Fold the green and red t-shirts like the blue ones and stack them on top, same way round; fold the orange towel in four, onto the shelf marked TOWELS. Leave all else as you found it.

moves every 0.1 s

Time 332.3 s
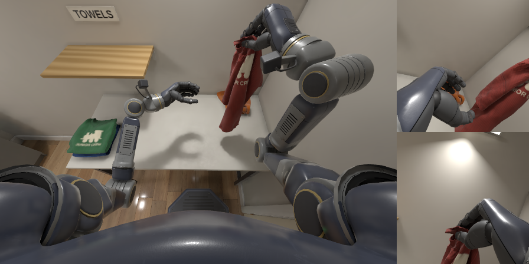C560 R531546350461561570496424564000t515537625i521550626m504549626r487547622l473549609e563612295 L495598350598517492492500400051t515486625i521419626m504420625r487420622l473418609e430628261 E500560

R496499499501488500500 L496493498500502499500t500501500i500501500
R495500499500487500500 L495491498500502499500t500501500
R495500500500487500500 L495491499500502499500
R494499500500486500500 L495491498500502499500
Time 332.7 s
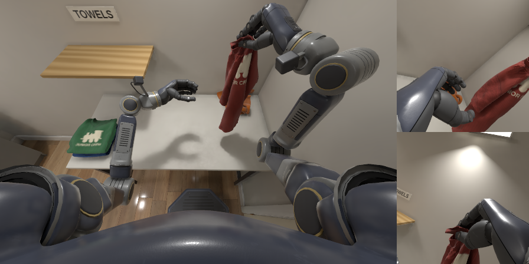C560 R528546350449561561484424562000t514537625i521550626m504549626r487547622l473549609e565612294 L493594350598516489489500401050t515486625i521421626m504420625r487420622l473418609e428627262 E500560

R495499500500486500500 L495492498500502499500
R495499500500486500500 L495492498500502499500
R494499500500486500500 L496492498500502499500
R494499500500486501500 L495491498500502499500
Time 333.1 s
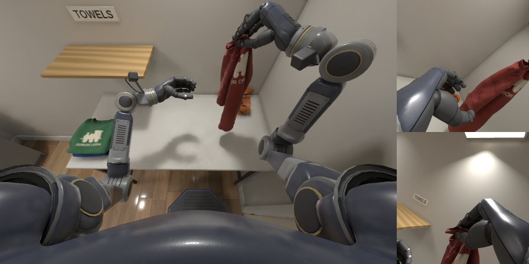C560 R525546350437561549471424558000t514537625i521550626m504549626r487547622l473549609e566610295 L491591350598514486486500401050t515486625i521421626m504420625r487420622l473418609e426626264 E500560

R495499500501486501500 L495491498500502499500
R495499500501487500500 L495492498500502499500
R495499500500487500500 L495492498500502499500
R494499500500486500500 L495491498500502499500
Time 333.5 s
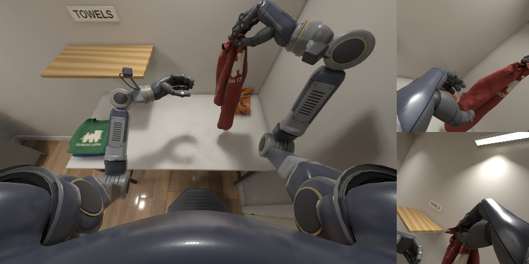C560 R523546350428560535460423550000t514537625i521550626m504549626r487547622l473549609e567608297 L489587349598513483483500401050t515486625i521421626m504420625r487420622l473418609e425625266 E500560

R493499500500486500500 L495492499500502499500
R493500500500486500500 L495492499500502499500
R494500500500486500500 L496491498500502499500
R494499500500486500500 L496491497500502499500e492495506
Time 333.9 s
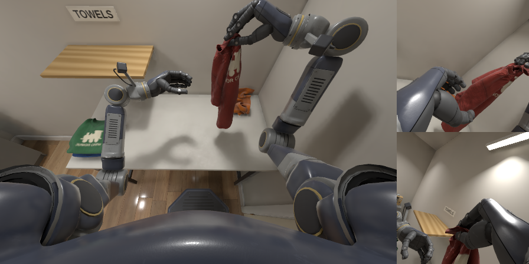C560 R519546350422560519451423541000t514537625i521550625m504549626r487547622l473549609e566605300 L487584349597511480480500402050t515486625i521421626m504420625r487420622l473418609e423623268 E500560

R494499500500487500500 L496491498500502499500
R494500500500487500500 L495491498500502499500
R493499501501486500500 L495492498500502499500
R493499501501486500500 L495492498500502499500
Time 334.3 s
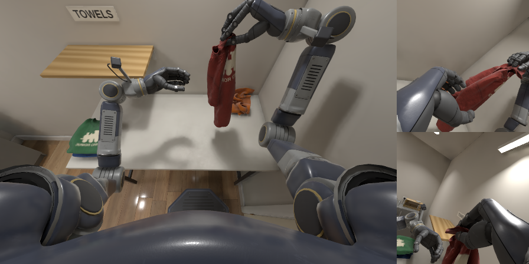C560 R517546350420560503444423530000t514537625i521550625m504549626r487547622l473549609e565601304 L485580348597510477477500403050t515486625i521421626m504420625r487420622l473418609e420621270 E500560

R494499500500488499500 L496493498
R495499499500490499500 L497493498500501499500
R497499499500493500500 L498494498
R498500499500495500500 L498497499500501500500
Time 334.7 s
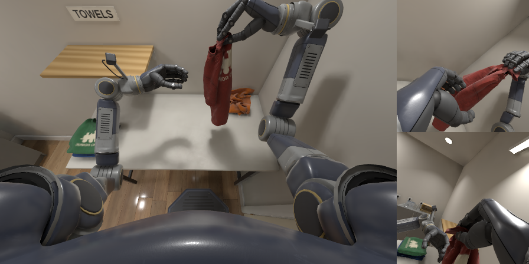C560 R514546350421560491439423521000t514537625i521550625m504549626r487547622l473549609e564596307 L483578348597509476476500403050t515486625i521421626m504420625r487420622l473418609e419621272 E500560

L499499499
hold
hold
hold
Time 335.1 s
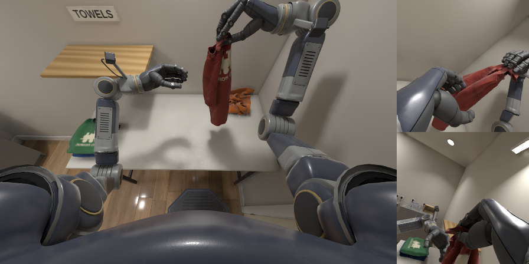C560 R514546350421560489439423519000t514537625i521550625m504549626r487547622l473549609e564596308 L483577348596509475475500403050t515486625i521421626m504420625r487420622l473418609e419620272 E500560

hold
R500499499
hold
hold
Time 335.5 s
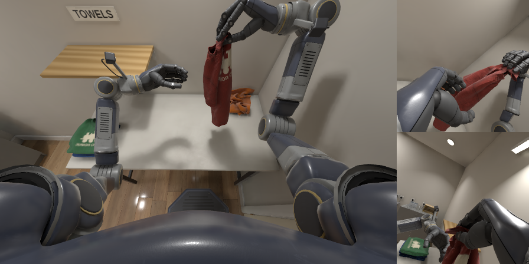C560 R514546350421560489439423519000t514537625i521550625m504549626r487547622l473549609e564596308 L483577348596509475475500403050t515486625i521421626m504420625r487420622l473418609e419620272 E500560

hold
hold
hold
hold
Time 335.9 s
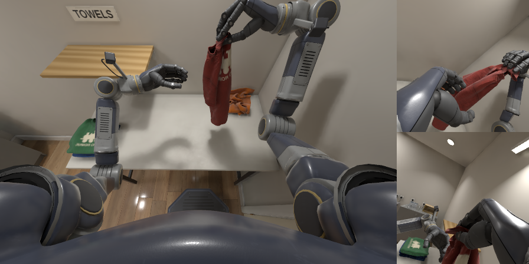C560 R514546350421560489439423519000t514537625i521550625m504549626r487547622l473549609e564596308 L483577348596509475475500403050t515486625i521421626m504420625r487420622l473418609e419620272 E500560

hold
hold
hold
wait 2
L501499499
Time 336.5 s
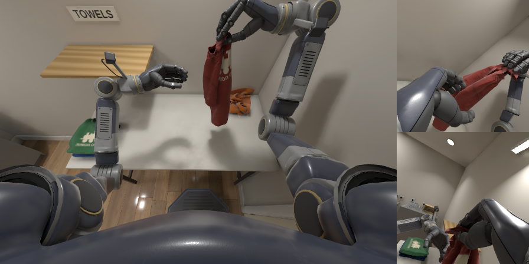C560 R514546350421560489439423519000t514537625i521550625m504549626r487547622l473549609e564596308 L483577348596509475475500403050t515486625i521421626m504420625r487420622l473418609e419620272 E500560

L503498501
L507498504
L513498508
L519497511
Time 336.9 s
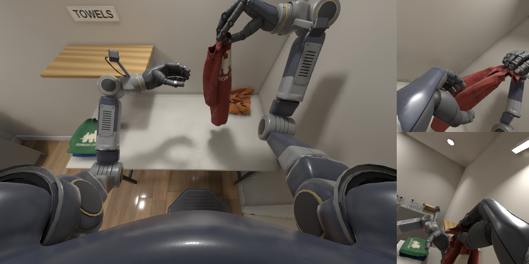C560 R514546350421560489439423519000t514537625i521550625m504549626r487547622l473549609e564596308 L486577350596509475475500403050t515486625i521421626m504420625r487420622l473418609e419619274 E500560

L522497510
L524497507
L525498503
L525499500
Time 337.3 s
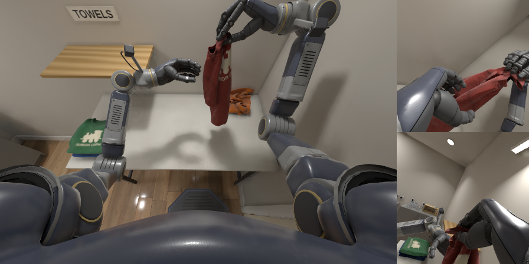C560 R514546350421560489439423519000t514537625i521550625m504549626r487547622l473549609e564596308 L496576354596509475475500403050t515486625i521421626m504420625r487420622l473418609e421617279 E500560

L525499499
L523500499
L518500499e502497505
L511499499
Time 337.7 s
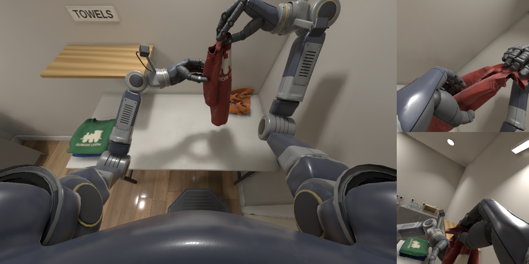C560 R514546350421560489439423519000t514537625i521550625m504549626r487547622l473549609e564596308 L506576354596509475475500403050t515486625i521421626m504420625r487420622l473418609e423617282 E500560

L504499499
L501500498
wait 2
L500499499
Lt500495500i500505500m500505500r500505500l500506500
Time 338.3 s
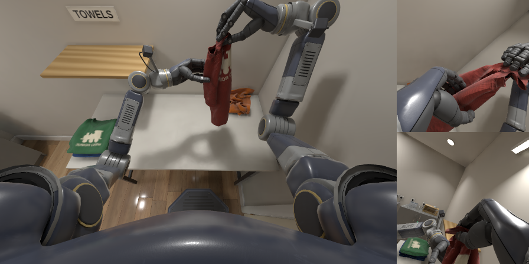C560 R514546350421560489439423519000t514537625i521550625m504549626r487547622l473549609e564596308 L507576354596509475475500403050t515486625i521421626m504420625r487420622l473418609e424617282 E500560

hold
Lt500495500i500506500m500505500r500505500l500506500
Lt500496500i500506500m500505500r500505500l500506500
Lt500496500i500506500m500505500r500506500l500506500
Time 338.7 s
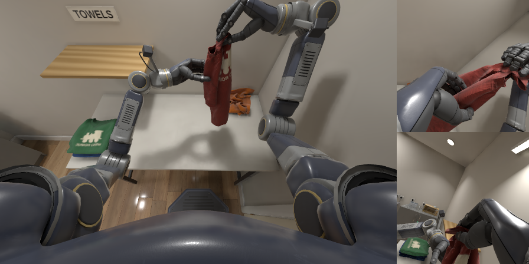C560 R514546350421560489439423519000t514537625i521550625m504549626r487547622l473549609e564596308 L507576354596509475475500403039t515481625i521427626m504426625r487426622l472426609e424617282 E500560

Lt500496500i500506500m500505500r500506500l500505500
Lt500495500i500506500m500505500r500506500l500505500
Lt500495500i500506500m500505500r500506500l500505500
Lt500495500i500506500m500505500r500506500l500505500
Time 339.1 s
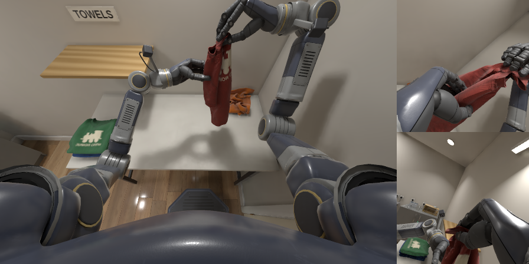C560 R514546350421560489439423519000t514537625i521550625m504549626r487547622l473549609e564596308 L507576354596509475475500403027t515475625i521435626m504433625r487434622l472432609e424617282 E500560

Lt500495500i500507500m500505500r500506500l500505500
Lt500495500i500507500m500505500r500506500l500505500
Lt500495500i500507500m500505500r500506500l500505500
Lt500494499i500507499m500505500r500506500l500505500
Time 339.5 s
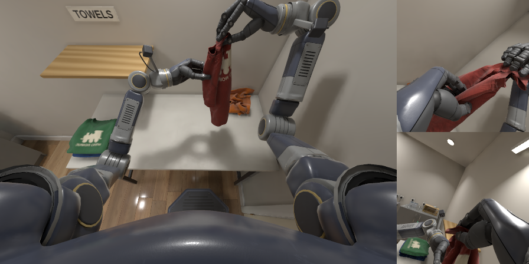C560 R514546350421560489439423519000t514537625i521550625m504549626r487547622l473549609e564596308 L507576354596509475475500403014t515470625i521443626m504439625r487441622l472439609e424617282 E500560

Lt500494500i500507499m500505500r500506500l500505500
Lt500495500i500506499m500505500r500506500l500505500
Lt500496500i500505500m500505500r500506500l500505500
Lt500495500i500504499m500505500r500506499l501505500
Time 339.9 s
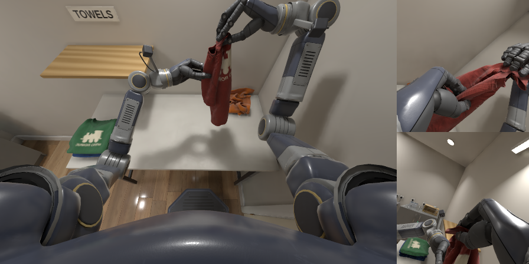C560 R514546350421560489439423519000t514537625i521550625m504549626r487547622l473549609e564596308 L507576354596509475475500403002t515464625i521449625m504445625r487448622l472445609e424617282 E500560

Lt500494500i500504499m500505500r500505499l501505500
Lt500493500m500505500l500505500
Lt500491499m500505500
Lt500491498m500502499l500502500
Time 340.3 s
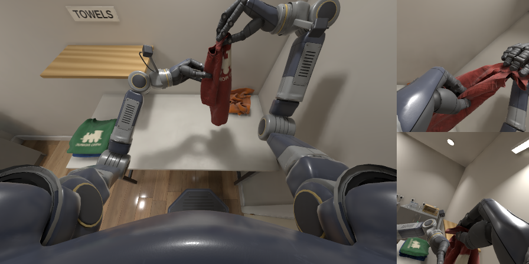C560 R514546350421560489439423519000t514537625i521550625m504549626r487547622l473549609e564596308 L507576354596509475475500403000t515463626i522449626m504449626r487453621l472451609e424617282 E500560

Lt501480493i498511496m500505497
Lt503470487i497517493m501508495
Lt504467484i497519491m501509495
hold
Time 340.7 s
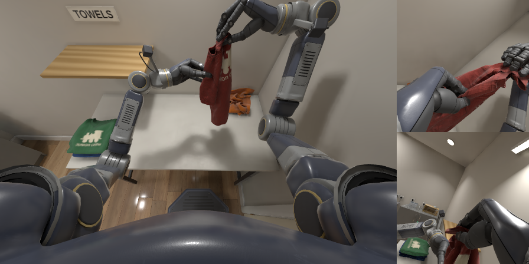C560 R514546350421560489439423519000t514537625i521550625m504549626r487547622l473549609e564596308 L507576354596509475475500403000t515459625i523449626m505449626r487453621l472451609e424617282 E500560

Li495518492
Lt504469485
hold
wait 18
R501500498 L497498498501500501500
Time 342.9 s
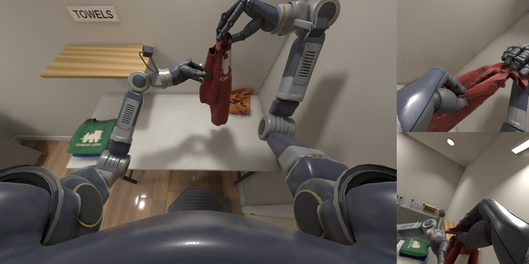C560 R514546350421560489439423519000t514537625i521550625m504549626r487547622l473549609e564596308 L507576354596509475475500403000t515459625i523449626m505449626r487453621l472451609e424617282 E500560

R502501498500501500500 L493496498502500502500
R503502499499501499500 L487493498505499504500
R504504499498502499500e506503497 L482490498508498507500
R504506498498502499500 L478488498510498509500
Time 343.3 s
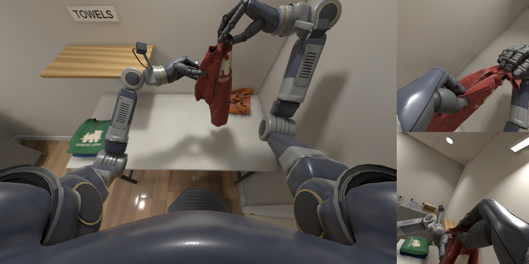C560 R515547350421561489438424522000t514537625i521550625m504549626r487547622l473549609e565597307 L502574354596517478476505403000t515459625i523449626m505449626r487453621l472451609e421615283 E500560

R504506498498502499500 L476485497511498509500
R503506499498503498500 L477484497511498510500
R503506499498503498500 L480484496511498510500
R502506498499502499500 L482484496511498510500
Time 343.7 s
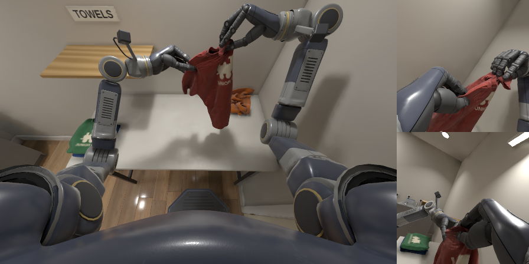C560 R517550350422562491438426527000t514537625i521550625m504550626r487547622l473549609e566599305 L492568353593534485478518404000t515459625i523449626m505449626r487453621l472451609e415611285 E500560

R502507498499502499500 L484484496511498510500
R501507499498503498500 L488483496511498509500
R501506499498503498500 L492483496511498509500
R500506498498502499500 L496483495511497509500e488484508
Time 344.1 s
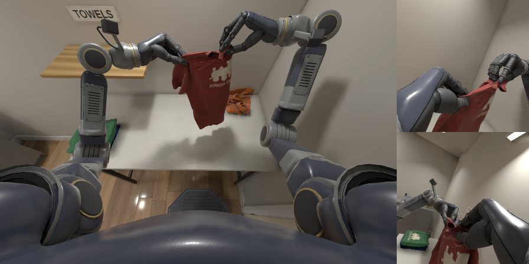C560 R517553350423564492437428531000t514537625i521550626m504550626r487547622l473549609e567601303 L487562353587549495477530407000t514459625i523449626m505449626r487453621l472451609e410605288 E500560

R500507498497501499500 L498482495511496508500
R499507499497501499500 L499482494511495508500
R497507499496501500500 L500481494511494507500
R495507498496500500500 L501481494511493506500
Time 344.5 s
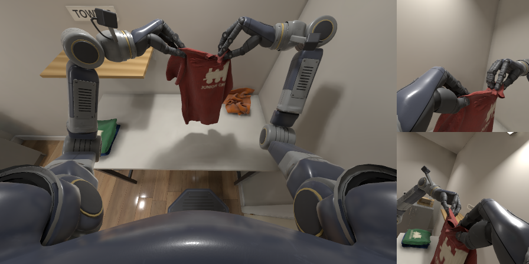C560 R516557350423564490437430535000t514537625i521550626m504550626r487547622l473549609e566603302 L486555351580559510479542412000t514459625i523449626m505449626r487453621l472451609e406599291 E500560

R494507498497500499500 L502480493511493506500
R492507498497500499500 L503480493511494506500
R490507498496500500500 L503480493511494506500
R489508498496500500500 L504479492511494507500
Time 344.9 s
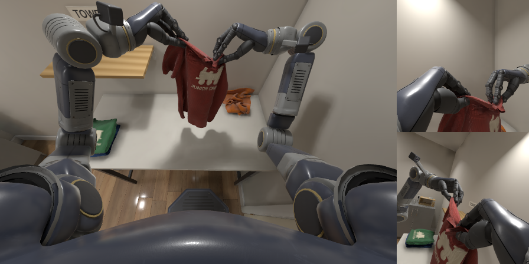C560 R513560350424563486437433539000t514537625i521550625m504550626r487548622l473549609e565605301 L487547350572564528483554418000t514459625i523449626m505449626r487453621l472451609e404593294 E500560

R489508498497500499500 L505479492511494507500
R489507498497500499500 L505480493510494505500
R490506498497501500500 L505483493509495504500
R493505498498501500500 L504487495506496503500
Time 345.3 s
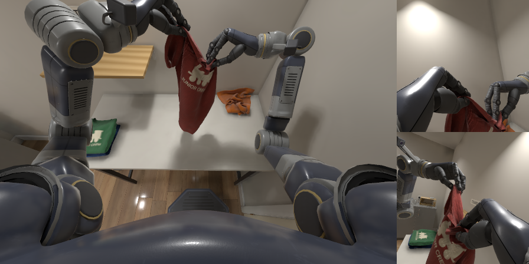C560 R508562349424562483437435542000t514537625i521550625m504551626r487548622l473549609e562607299 L489539348563565543485565425000t514459625i523449626m505449626r487453621l472451609e404585299 E500560

R496504499499500499500 L503490496504498502500
R498503499499500499500
hold
hold
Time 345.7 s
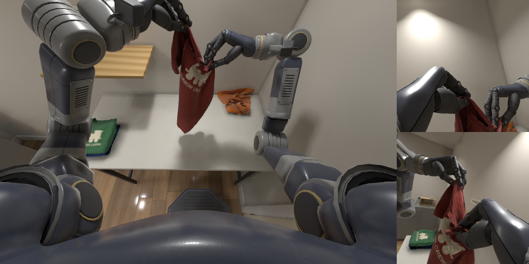C560 R506563349424562482437435543000t514537625i521550625m504551626r487548622l473549609e562607299 L490537348560565547485567427000t514459625i522449626m505449626r487453621l472451609e405583301 E500560

hold
hold
hold
hold
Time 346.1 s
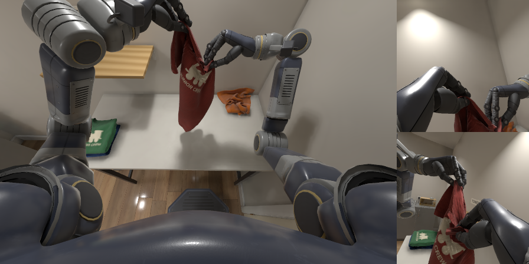C560 R506563349424562483437435543000t514537625i521550625m504551626r487548622l473549609e562607299 L490537348561564547485567427000t514459625i522449626m505449626r487453621l472451609e405583301 E500560

hold
L499497498500500500500
Le497497499
hold
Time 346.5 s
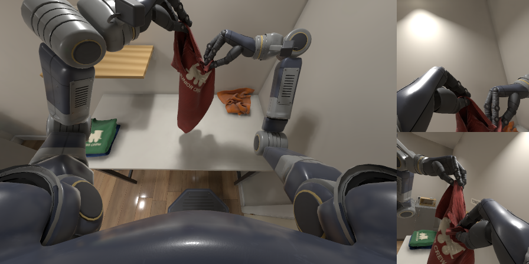C560 R506563349424562483437435543000t514537625i521550625m504551626r487548622l473549609e562607299 L490537348560565547485567427000t514459625i522449626m505449626r487453621l472451609e404582301 E500560

hold
hold
hold
hold
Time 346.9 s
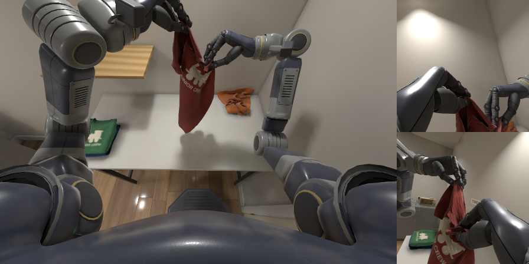C560 R506563349424562483437435543000t514537625i521550625m504551626r487548622l473549609e562607299 L490538348560565547485567427000t514459625i522449626m505449626r487453621l472451609e404582300 E500560

hold
hold
hold
hold
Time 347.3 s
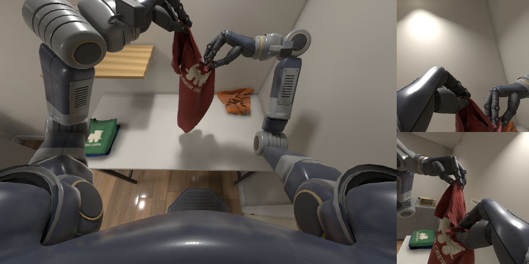C560 R506563349424562483437435543000t514537625i521550625m504551626r487548622l473549609e562607299 L490538348560565547485567427000t514459625i522449626m505449626r487453621l472451609e404582300 E500560

hold
hold
hold
hold
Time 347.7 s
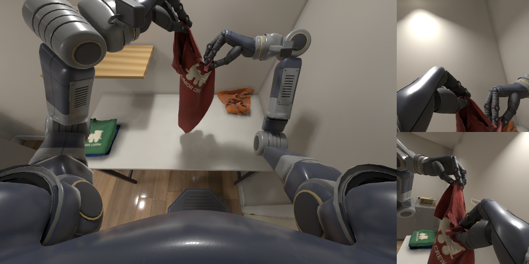C560 R506563349424562483437435543000t514537625i521550625m504551626r487548622l473549609e562607299 L490538348560565547485567427000t514459625i522449626m505449626r487453621l472451609e404582300 E500560

hold
hold
hold
hold
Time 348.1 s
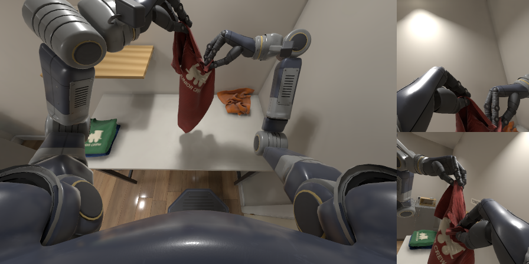C560 R506563349424562483437435543000t514537625i521550625m504551626r487548622l473549609e562607299 L490538348560565547485567427000t514459625i522449626m505449626r487453621l472451609e404582300 E500560

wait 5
Rt503517493i500494497m501499498r499508501l497508502
R500501499t502494499i501515501m500513500r499520501l497519502
R499501499t501477500i500528500m500524499r499528500l500531500
R498499498t501472500i499527500m500526498r500526499
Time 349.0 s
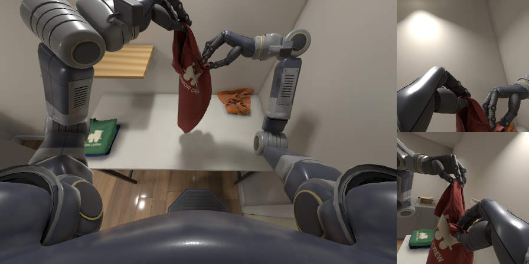C560 R506563349424562482437435543015t515533624i522562626m504563626r486565623l470567611e562607299 L490537347560564547485567427000t514459625i523449626m505449626r487453621l472451609e404582300 E500560

Ri499523498r502515499
R499498498t500491500i500509499m500509499r501508499l501507499
R500498498i500503500m500502500
R504499496498501500500t500501500
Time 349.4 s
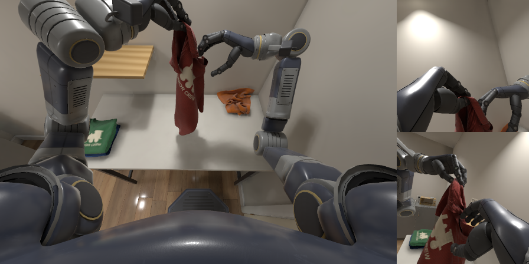C560 R506563349424563482437436543055t515511624i521582625m504582625r487581622l472583610e562607299 L490537347561564547485567427000t514459625i523449626m505449626r487453621l472451609e404582300 E500560

R510501494496503499500
R520504491493505498500i500499500
R528507488490507497500
R530510488487509497500
